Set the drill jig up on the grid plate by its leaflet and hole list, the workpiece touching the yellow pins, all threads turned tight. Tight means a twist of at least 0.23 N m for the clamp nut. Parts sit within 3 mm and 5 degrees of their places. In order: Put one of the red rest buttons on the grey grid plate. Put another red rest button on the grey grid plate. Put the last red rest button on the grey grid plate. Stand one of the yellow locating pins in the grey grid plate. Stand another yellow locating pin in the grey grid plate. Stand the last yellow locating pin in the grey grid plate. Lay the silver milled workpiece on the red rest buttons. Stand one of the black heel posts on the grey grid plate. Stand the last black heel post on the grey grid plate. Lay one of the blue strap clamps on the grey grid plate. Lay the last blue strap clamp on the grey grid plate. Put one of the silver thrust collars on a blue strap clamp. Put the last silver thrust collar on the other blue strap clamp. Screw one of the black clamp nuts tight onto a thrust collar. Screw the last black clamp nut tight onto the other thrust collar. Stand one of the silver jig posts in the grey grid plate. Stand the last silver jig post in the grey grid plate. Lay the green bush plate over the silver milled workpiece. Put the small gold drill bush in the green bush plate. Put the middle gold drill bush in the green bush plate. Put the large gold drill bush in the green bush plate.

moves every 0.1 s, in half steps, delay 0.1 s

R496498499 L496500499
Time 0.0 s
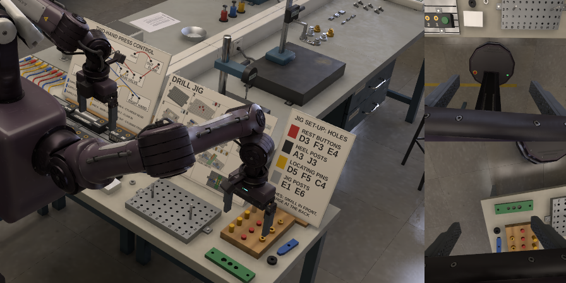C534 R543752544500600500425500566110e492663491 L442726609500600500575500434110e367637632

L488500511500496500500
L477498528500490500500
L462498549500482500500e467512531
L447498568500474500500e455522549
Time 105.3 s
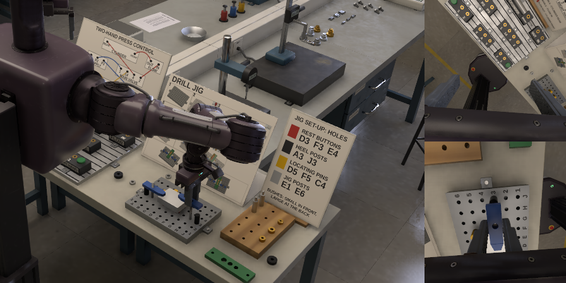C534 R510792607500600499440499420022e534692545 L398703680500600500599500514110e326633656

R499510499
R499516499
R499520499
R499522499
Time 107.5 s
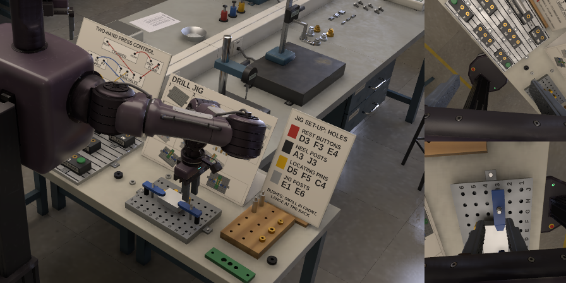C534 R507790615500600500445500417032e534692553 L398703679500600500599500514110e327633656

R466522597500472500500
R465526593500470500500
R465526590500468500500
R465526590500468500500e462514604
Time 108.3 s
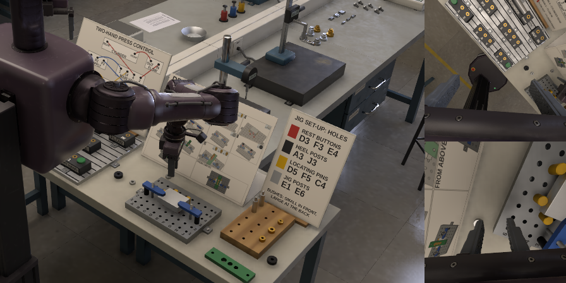C534 R493801657499600499485499401035e519700597 L398703680500600500599500514110e326633656

R487526537501494499500
R496520513
R500510500
hold
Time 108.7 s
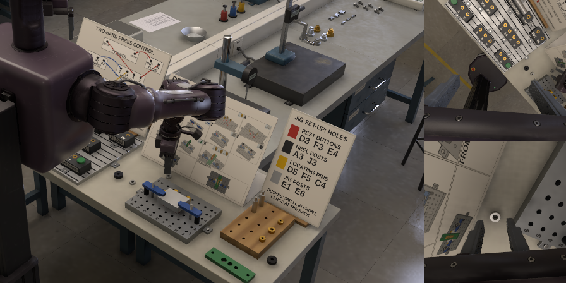C534 R491806663500600499488499401035e514702602 L398704680500600500599500514110e326633656

R500498497
hold
hold
hold
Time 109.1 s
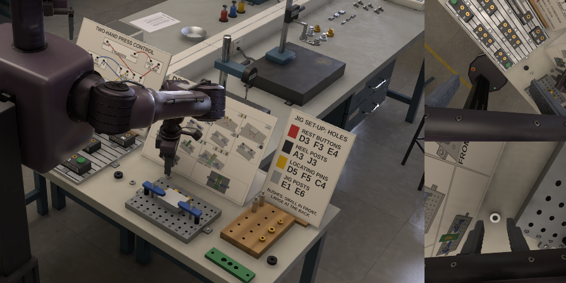C534 R491806663500600499488499401035e514702602 L398704680500600500599500514110e326633656

R501498496
hold
R503498497
hold
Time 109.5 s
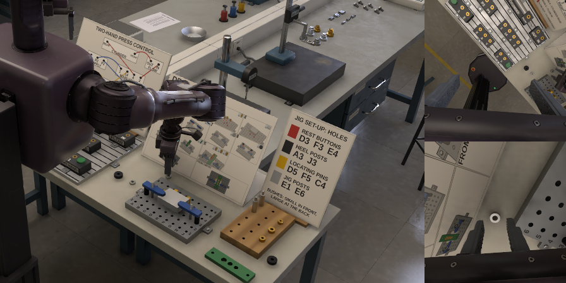C534 R491806663500600500488500401035e514702601 L398704680500600500599500514110e326633656

hold
R500512497
R500526497
R500530497
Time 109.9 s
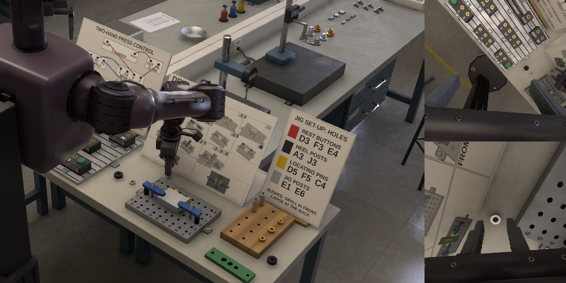C534 R491808663500600499488499401035e514703602 L398703680500600500599500514110e326633656

R499526499
R498518496
R501510496
R500504497
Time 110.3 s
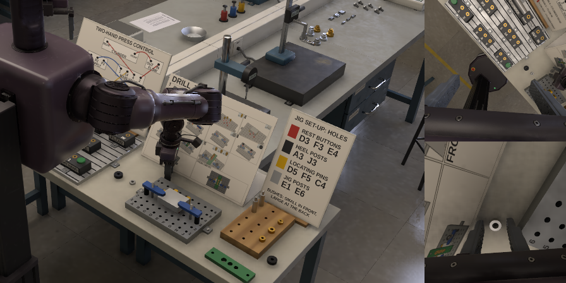C534 R491813663500600499488499401035e512706602 L398704680500600500599500514110e326633656

hold
hold
R500498497500500500475
hold
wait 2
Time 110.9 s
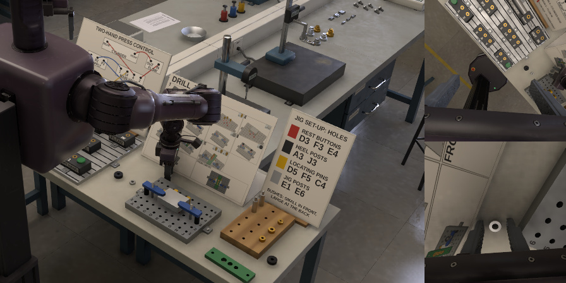C534 R491814663500600499488499401031e512706603 L398704680500600500599500514110e326633656

hold
hold
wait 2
R500492497
R501480496
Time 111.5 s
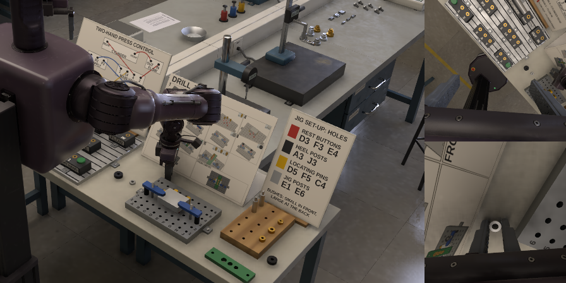C534 R491813663500600499488499401018e512706602 L398704680500600500599500514110e326633656

R507454481500496500500
R513434460500488500500
R526442428501466501500e556452443
R535458398500442500500
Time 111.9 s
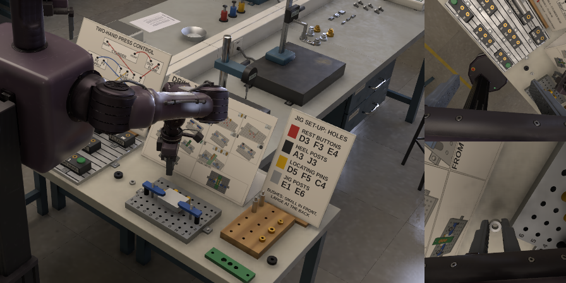C534 R492804659500600500492500400018e518701598 L398704680500600500599500514110e326633656

R539466386499432501500
R539470386499432501500
R538470390499430501500
R536468391499432499500
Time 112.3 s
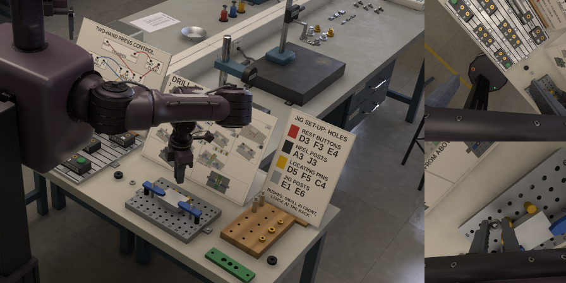C534 R501796635500600500540500408018e530691578 L398703680500600500599500514110e326633656

R536468391499438499500
R534474400500448500500
R522492427499470501500
R511508456499490501500
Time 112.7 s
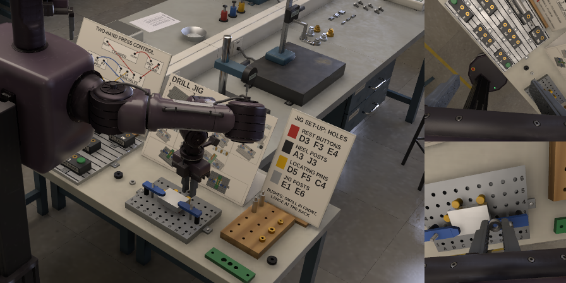C534 R509790612500600500577500436018e535685552 L398703680500600500599500514110e326633656

R507510481
hold
hold
hold
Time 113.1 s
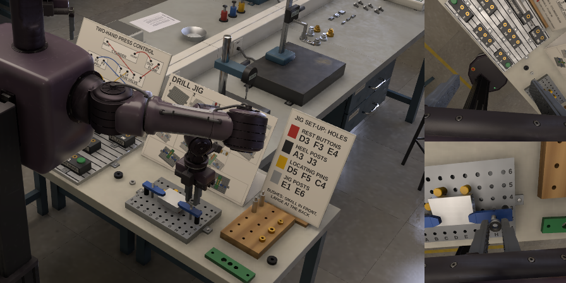C534 R511791607499600500580500440018e534685547 L398704680500600500599500514110e327633656

hold
hold
R497498497
hold
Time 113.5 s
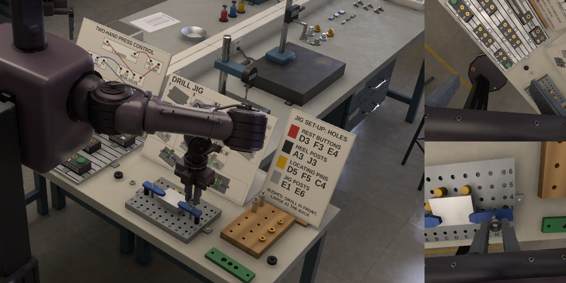C534 R510791606499600500580500440018e534685546 L398703680500600500599500514110e326633656

hold
hold
hold
R499504501
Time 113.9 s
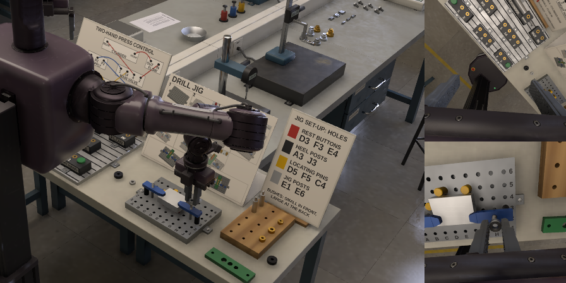C534 R510791606499600500580500440018e534685546 L398703680500600500599500514110e326633656

R497508503
R499508501
R497508500e503494511
R499508499e500498511
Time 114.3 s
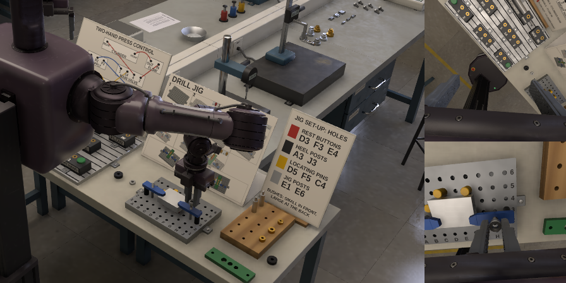C534 R510793607499600500580500440018e534685548 L398704680500600500599500514110e326633656

R499510499
R499512499
R499512499
R499512499
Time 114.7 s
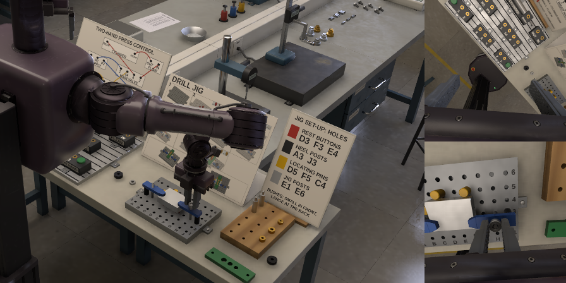C534 R510796607499600500580500440018e534686549 L398703680500600500599500514110e327633656

R499510499
R499506499
hold
hold
R499500499500500500510
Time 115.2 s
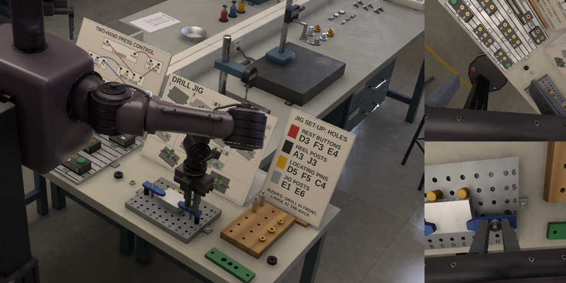C534 R510797607500600500580500440018e534687550 L398703680500600500599500514110e327633656

hold
hold
hold
hold
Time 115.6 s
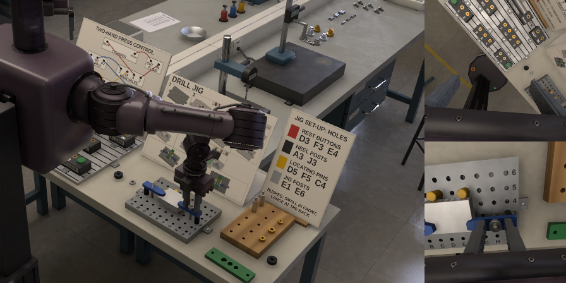C534 R510798607500600500580500440028e534687550 L398703680500600500599500514110e327633656

hold
R497490497
R499478499
R490464507500498500500
R475454518500496500500
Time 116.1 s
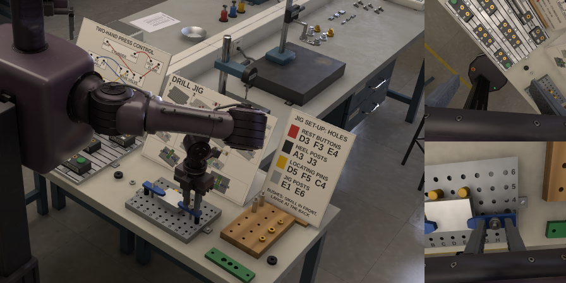C534 R510795607500600500580500440028e534686549 L398703680500600500599500514110e327633656

R455462540500484500505
R431486562499464499500
R419504575499452499500e487504625
R415512576500444500500e476504625
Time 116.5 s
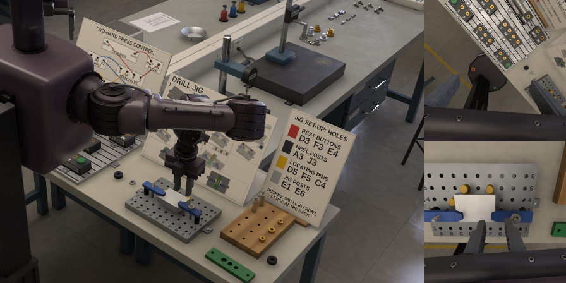C534 R501789616500600500588500452028e534685560 L398703679500600500599500514110e327633656

R415514576501442501500e467504617
R415514573501442501500
R416514572500442500500
R417514573501442499500
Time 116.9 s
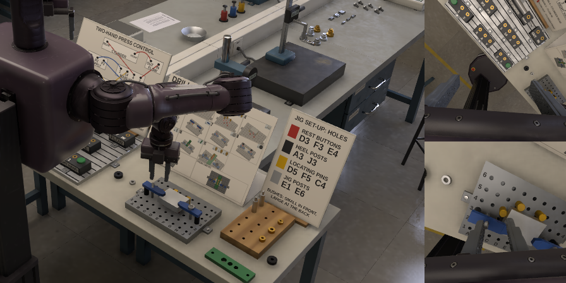C534 R482792633500600499600500494033e527686587 L398704680500600500599500514110e326633656

R423524570503446500500
R433544560501456501500
R455552540500470500500
R477546519
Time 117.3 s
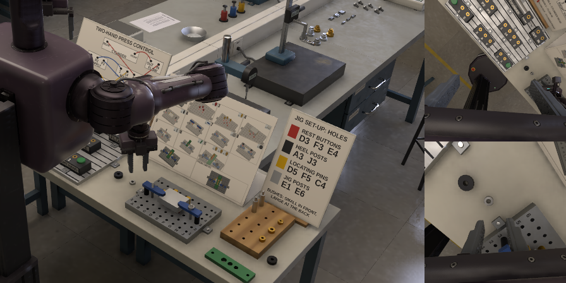C534 R465799649500600499594500534033e512691607 L397704680500600500599500514110e326633656

R494532503501498501500
R500514497
hold
hold
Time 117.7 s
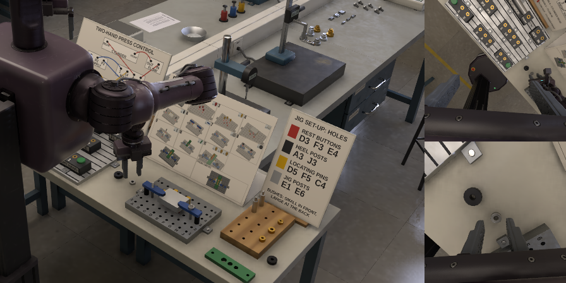C534 R462806652500600499592501539033e508696610 L398703680500600500599500514110e326633656

hold
R501512499
R503524497
R503528497
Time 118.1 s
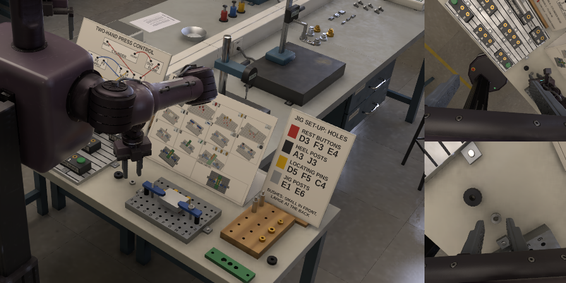C534 R462808652500600499592501539033e507697610 L397704680500600500599500514110e326633656

R503524497
R501518496
R500510497
R500504497
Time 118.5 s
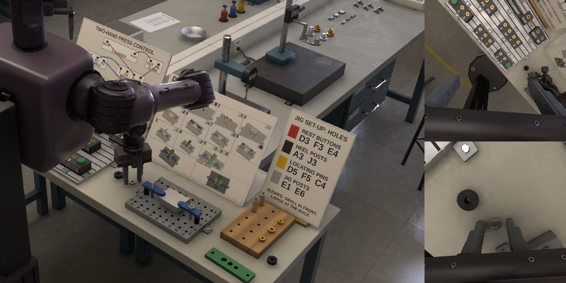C534 R462813652500600499592501539033e506700611 L398704680500600500599500514110e326633656

hold
hold
R500498497500500500476
hold
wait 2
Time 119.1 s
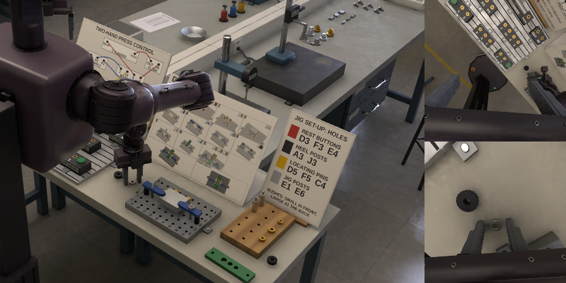C534 R462813652500600499592500539033e506700611 L398704680500600500599500514110e326633656

hold
hold
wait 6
R503498497
hold
